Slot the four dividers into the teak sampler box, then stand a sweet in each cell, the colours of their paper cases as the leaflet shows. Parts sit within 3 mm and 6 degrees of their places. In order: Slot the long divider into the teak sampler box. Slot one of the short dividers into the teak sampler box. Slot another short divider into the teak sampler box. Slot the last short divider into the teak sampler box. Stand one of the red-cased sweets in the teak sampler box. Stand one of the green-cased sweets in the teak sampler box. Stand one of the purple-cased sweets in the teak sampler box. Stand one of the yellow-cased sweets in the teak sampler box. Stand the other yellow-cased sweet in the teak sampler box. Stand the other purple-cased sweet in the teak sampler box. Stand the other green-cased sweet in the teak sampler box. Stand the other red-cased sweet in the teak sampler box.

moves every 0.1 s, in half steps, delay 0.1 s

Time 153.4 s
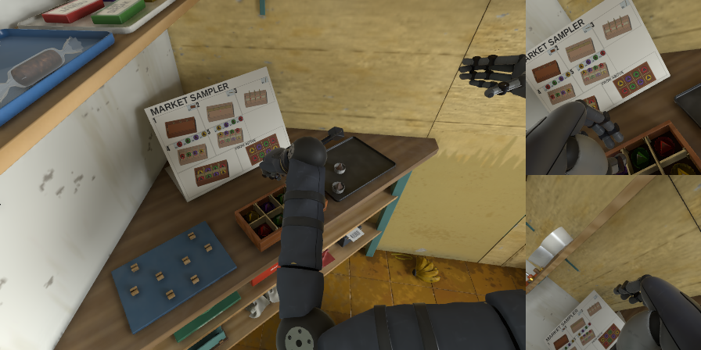C545 R601569383403519512512500599096t515488623i521606624m504606625r487607622l472604602e688602405 L507637383511598516561506421013t515467624i524439625m506439625r491460566l478461559e513619283

L426480424517502469500
L424484422517502469500
L426486424517504469500
L433488433515504473500
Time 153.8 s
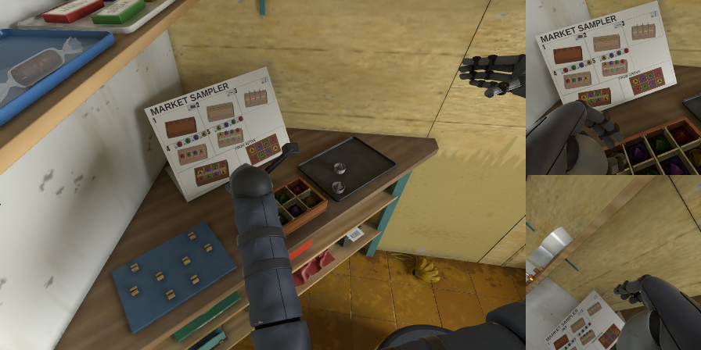C545 R601569383403519512512500599096t515488623i521606624m504606625r487607622l472604602e688602405 L492632367533590528560502420013t515467624i524439625m506439625r491460566l478461559e511610261

L448490449511502479500
L470494468507502487500
L489498486
L498500497499500498500
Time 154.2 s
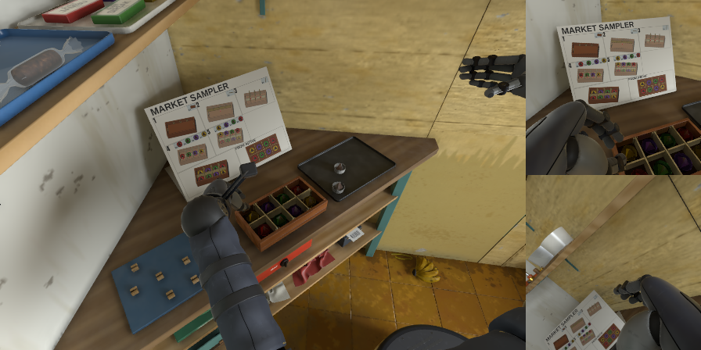C545 R601569383403519512512500599096t515488623i521606624m504606625r487607622l472604602e688602405 L483630358545583534559501419013t515467624i524439625m506439625r491460566l478461559e512605252

hold
hold
L526502523495500506500
L551500549491500515500
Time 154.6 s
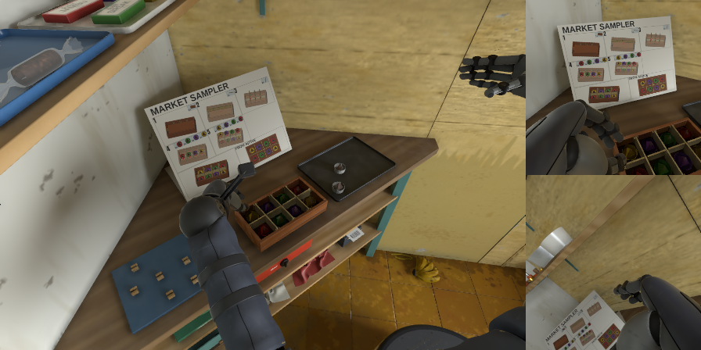C545 R601569383403519512512500599096t515488623i521606624m504606625r487607622l472604602e688602405 L483630358545583533559500419013t515467624i524439625m506439625r491460566l478461559e512605252

L568498569488500520500
L576498578486500524500
L578498581484500525500
L575498581484498525500
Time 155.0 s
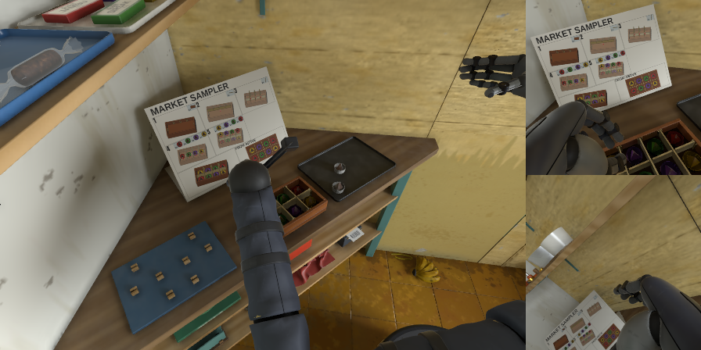C545 R601569383403519512512500599096t515488623i521606624m504606625r487607622l472604602e688602405 L497631373532592524558501419013t515467624i524439625m506439625r491460566l478461559e511610263

L574504579484498525500
L573514575484500525500
L565536564484500525500
L553556552485500527500
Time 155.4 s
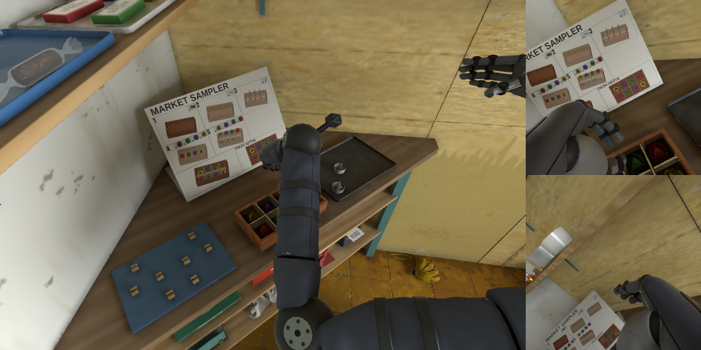C545 R601569383403519512512500599096t515488623i521606624m504606625r487607622l472604602e688602405 L512633389514598512559502419013t515467624i524439625m506439625r491460566l478461559e512617286

L537572537486500524500
L527576525488500520500
L518566517489500516500
L514550512493500513500
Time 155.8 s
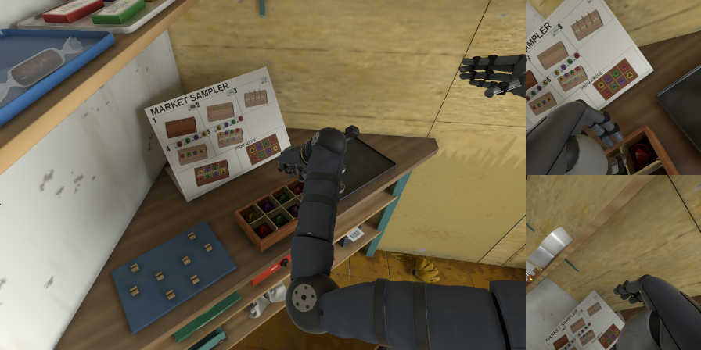C545 R601569383403519512512500599096t515488623i521606624m504606625r487607622l472604602e688602405 L519648396498600502559503419013t515467624i524439625m506439625r491460566l478461559e517622298

L508526507
hold
L500500500
hold
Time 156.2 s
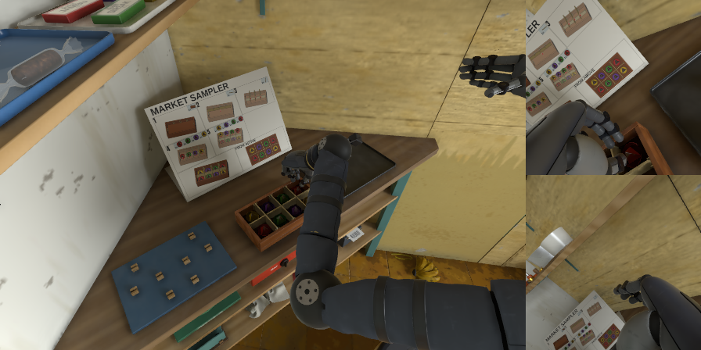C545 R601569383403519512512500599096t515488623i521606624m504606625r487607622l472604602e688602405 L520653397493600500559504419013t515467624i524439625m506439625r491460566l478461559e519625300

L500504500
L500518500500498500500
L499534498500496500500
L500536497
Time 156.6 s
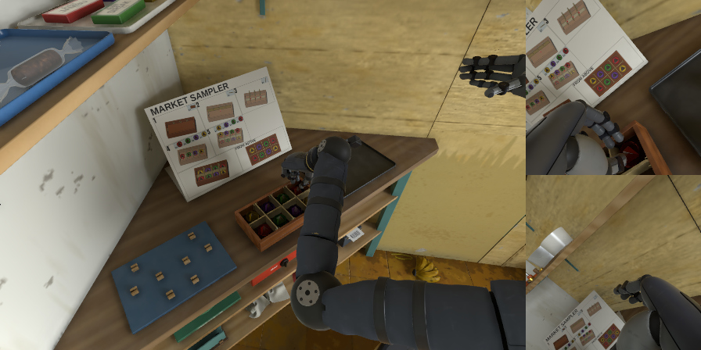C545 R601569383403519512512500599096t515488623i521606624m504606625r487607622l472604602e688602405 L520655397493600500559504420013t515467624i524439625m506439625r491460566l478461559e519625300

L500528500e501504494
L500514500
hold
hold
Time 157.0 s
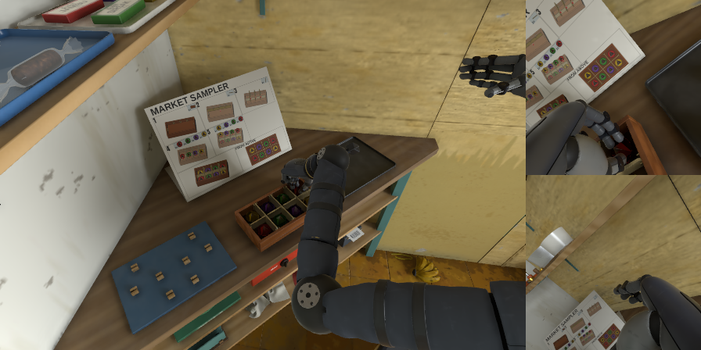C545 R601569383403519512512500599096t515488623i521606624m504606625r487607622l472604602e688602405 L520660397493600500560504420013t515467624i524439625m506439625r491460566l478461559e520627299

hold
Lt500497500i500504500m500505500
hold
Lt500497500i500504500m500505500
Lt500497500i500504500m500505500
Lt500497500i500504500m500505500
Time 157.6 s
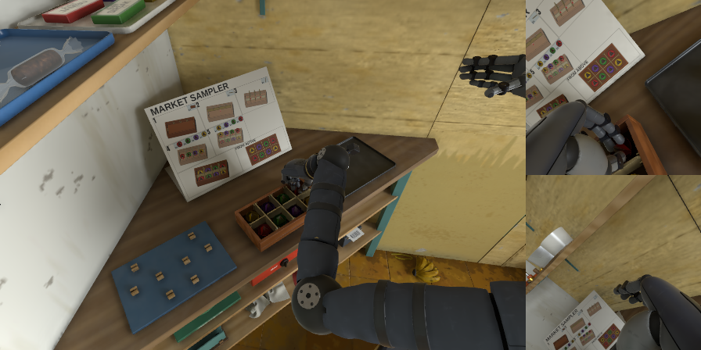C545 R601569383403519512512500599096t515488623i521606624m504606625r487607622l472604602e688602405 L520660397493600500560504420005t515464624i524443625m506444625r491460566l478461559e520627299

Lt500497500i500505500
Lt500497500i500505500
Lt499500500i499500500
Lt500497499i499500499m500503499r500500499l501500499
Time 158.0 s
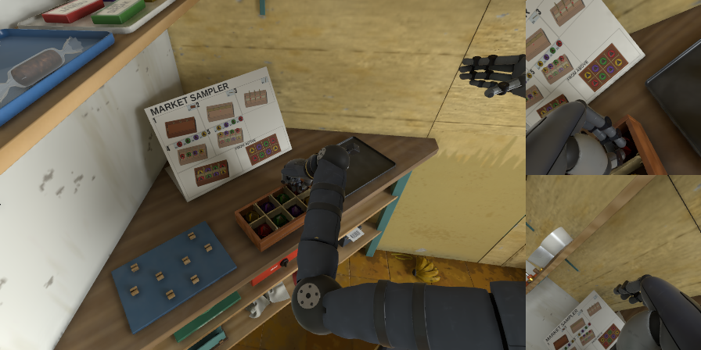C545 R601569383403519512512500599096t515488623i521606624m504606625r487607622l472604602e688602405 L520660397493600500560504420000t515462624i524448626m506448626r491460566l478461559e520627299

Lr500500497l501500498
Lt500496499i500502500l500500497
L500498500i500502500r499500497
L500492500r499499498l500499498
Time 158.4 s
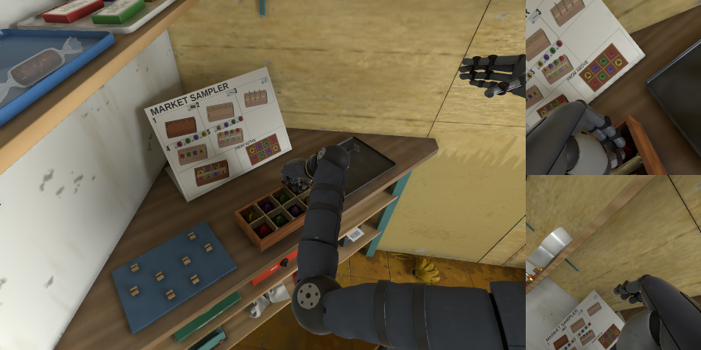C545 R601569383403519512512500599096t515488623i521606624m504606625r487607622l472604602e688602405 L520660397493600500560504420000t515461624i524447625m506449626r491460563l479461557e520627299

L500484500m500503499
L500472500501500502500
L503464500502500506500
L504464502503498508500
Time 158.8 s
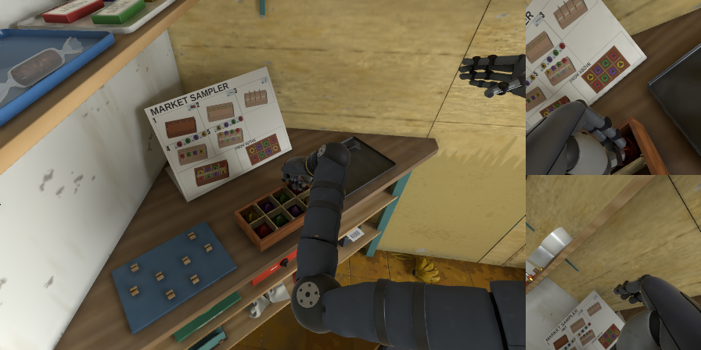C545 R601569383403519512512500599096t515488623i521606624m504606625r487607622l472604602e688602405 L520657397493600500560504420000t515461624i524448625m506450626r490459561l479460555e519626300

L504474502503496510500
L503484500503498510500t500496499i499503499r500500499
hold
hold
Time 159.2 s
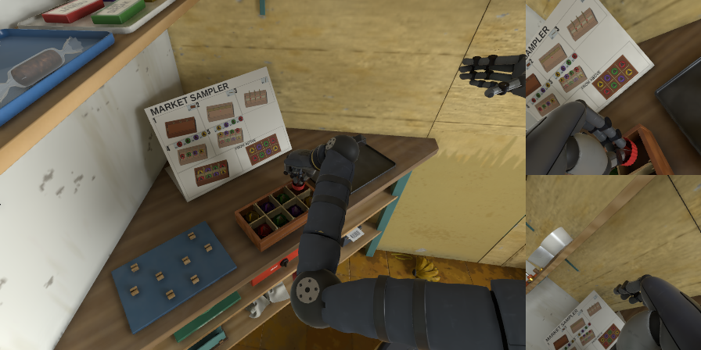C545 R601569383403519512512500599096t515488623i521606624m504606625r487607622l472604602e688602405 L521651397486599502561510421000t515461624i524448625m506450626r490459561l479460555e519625301

hold
L498510501499508498500
L497520500499514496500
L497528500499510496500
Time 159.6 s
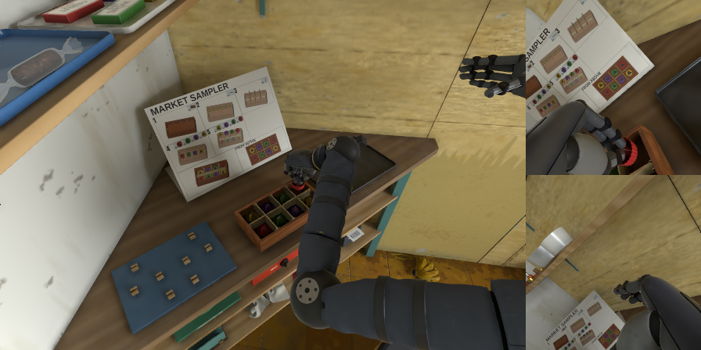C545 R601569383403519512512500599096t515488623i521606624m504606625r487607622l472604602e688602405 L520652397486599502559510420000t515461624i523448625m506450626r490459561l479460555e519625300

L499530498499504498500
L502530499
L500526500
L500516500
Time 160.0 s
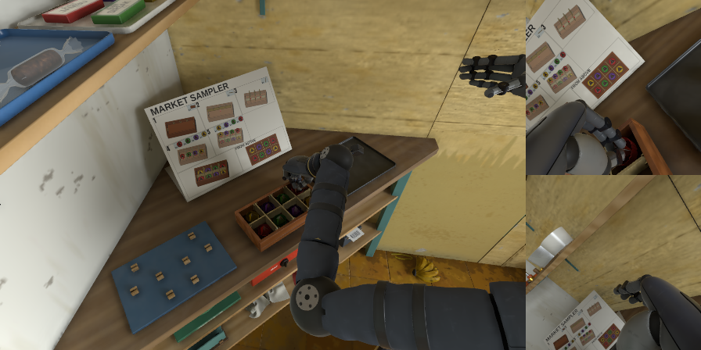C545 R601569383403519512512500599096t515488623i521606624m504606625r487607622l472604602e688602405 L520658397488599502555508417000t515461624i523448625m506450626r490459561l479460555e519626298

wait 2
Lt500498500i500501500m500501500
Lt500501500i500501500m500501500
L500498500t500502500i500499500m500498500
Lt500503500i500496500m500497500
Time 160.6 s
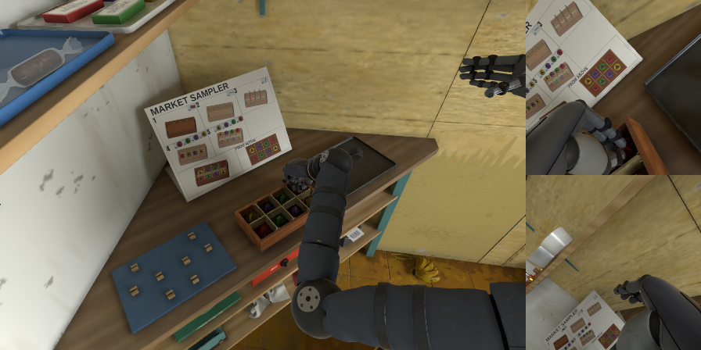C545 R601569383403519512512500599096t515488623i521606624m504606625r487607622l472604602e688602405 L520660397488599502555509417000t515462625i524448626m506450626r490459561l479460555e520627298

Lt500504500i500494501m500495500
Lt500506500i500492500m500490500r500500501l500500501
Lt500503500r500500502l500500502
Lm500495500r500500503
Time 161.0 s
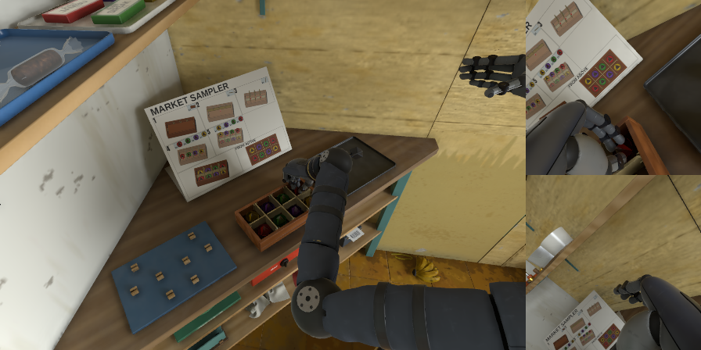C545 R601569383403519512512500599096t515488623i521606624m504606625r487607622l472604602e688602405 L520660397488599502555509417012t515468624i524440626m506440626r490459562l478460556e520627298

Ll500500502
Lr500500502
Lr500500502
hold
L500498500r500500501l501501501
hold
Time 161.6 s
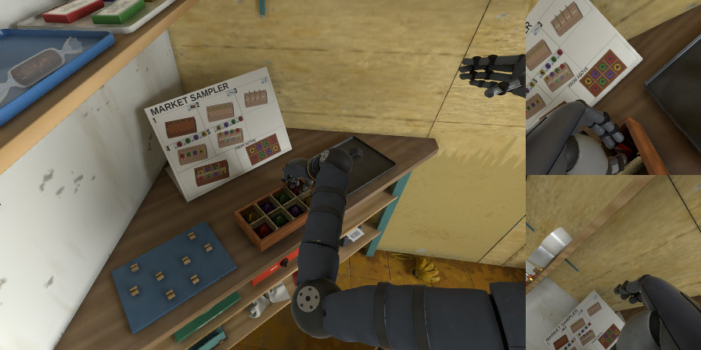C545 R601569383403519512512500599096t515488623i521606624m504606625r487607622l472604602e688602405 L520660397488599502555509417013t515468625i524439626m506439626r490459565l478460558e520627298

L500496500
L500494500l500501501
L499480498
L498462497
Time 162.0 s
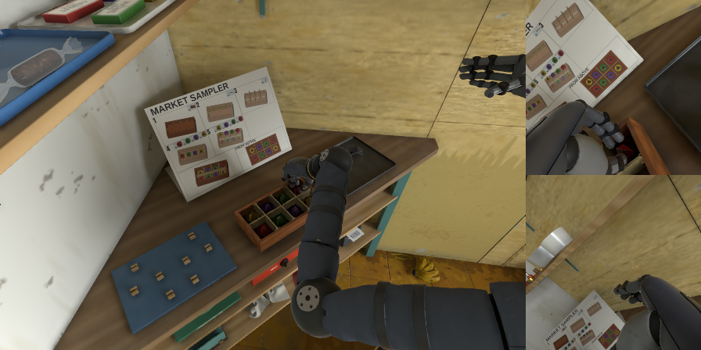C545 R601569383403519512512500599096t515488623i521606624m504606625r487607622l472604602e688602405 L520659397488599502555508417013t515468625i524439626m506439626r490459566l479461559e520627298

L485444484502500493500
L463432465508500484500e470464455
L441432447513500477500e465458429
L431442437513500475500e469460410
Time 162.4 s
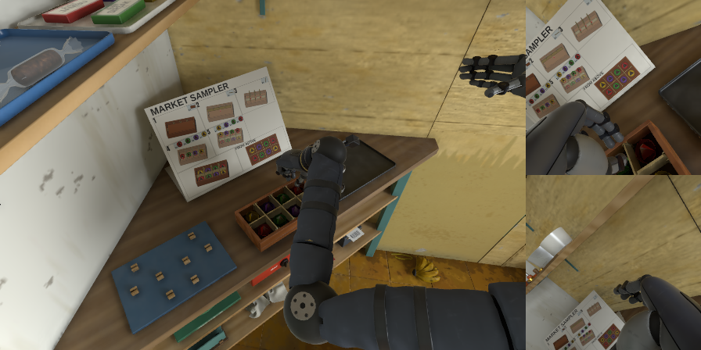C545 R602569384403519512512500599096t515488623i521606624m504606625r487607622l472604602e688602405 L515646392495600506556508417013t515467625i524439626m506439626r490459566l478461560e516622294

L426458431514498472500
L424470428514498472500
L421480427512500473500
L420484426513500475500
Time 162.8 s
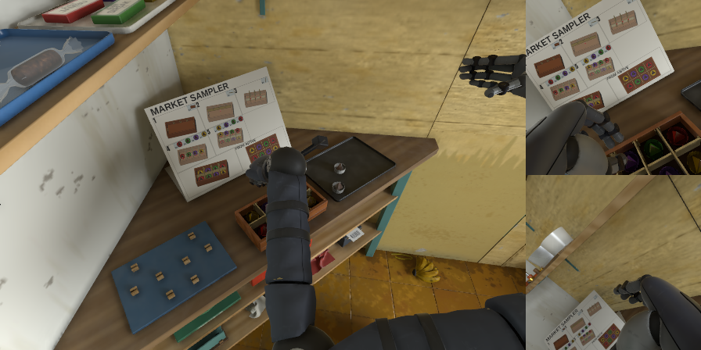C545 R601569383403519512512500599096t515488623i521606624m504606625r487607622l472604602e688602405 L500638378515598516558504418013t515467625i524439626m506439626r490459566l478461560e511614274

L420488426513498475500
L422488426513498475500
L430488435510500477500
L445492449508500481500
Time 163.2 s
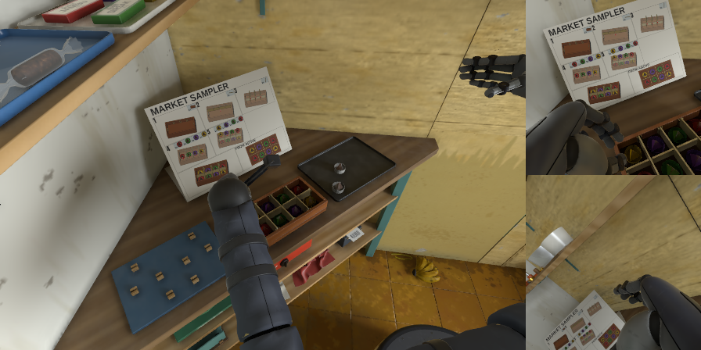C545 R601569383403519512512500599096t515488623i521606624m504606625r487607622l472604602e688602405 L483635362532591525559501419013t515467625i524439626m506439626r490459566l478461560e511604257

L467496470506500488500
L487498487
hold
hold
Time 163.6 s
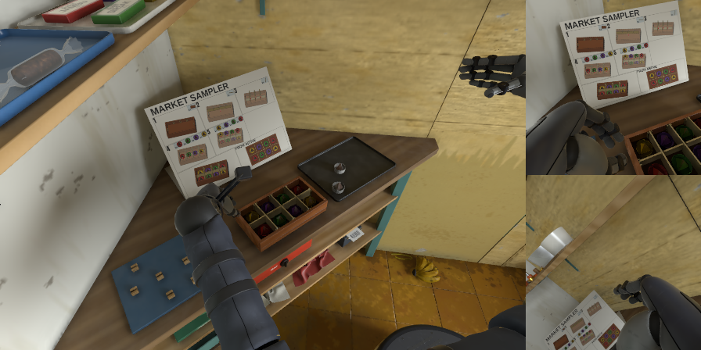C545 R601569383403519512512500599096t515488623i521606624m504606625r487607622l472604602e688602405 L477634357539588528559500419013t515467625i524439626m506439626r490459566l478461560e511601254

L500500500
hold
hold
hold
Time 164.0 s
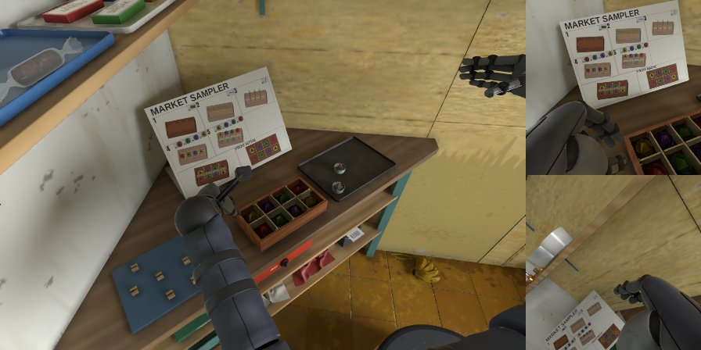C545 R601569383403519512512500599096t515488623i521606624m504606625r487607622l472604602e688602405 L477634357539588528559500419013t515467625i524439626m506439626r490459566l478461560e511601254

hold
hold
hold
hold
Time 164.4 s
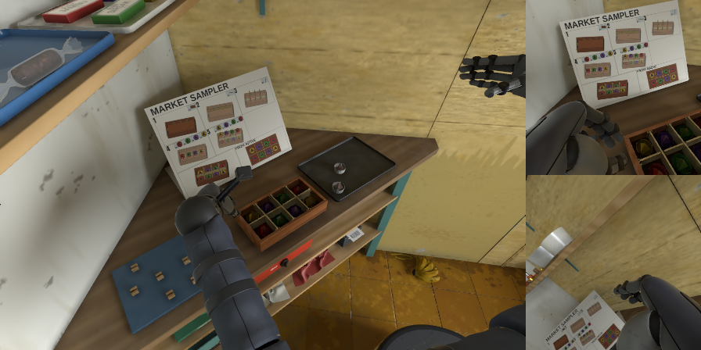C545 R601569383403519512512500599096t515488623i521606624m504606625r487607622l472604602e688602405 L477634357539588528559500419013t515467625i524439626m506439626r490459566l478461560e511601254

hold
hold
hold
hold
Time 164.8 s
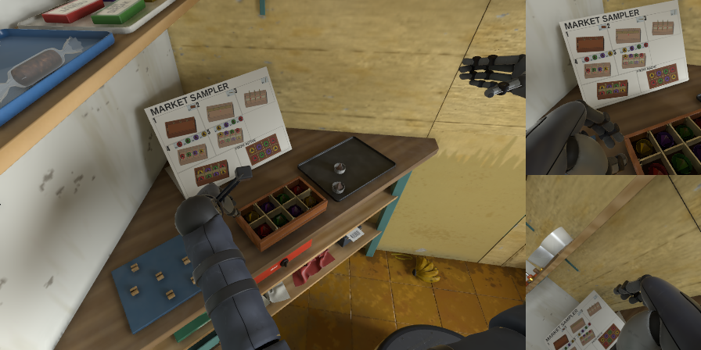C545 R601569383403519512512500599096t515488623i521606624m504606625r487607622l472604602e688602405 L477634357539588528559500419013t515467625i524439626m506439626r490459566l478461560e511601254

done
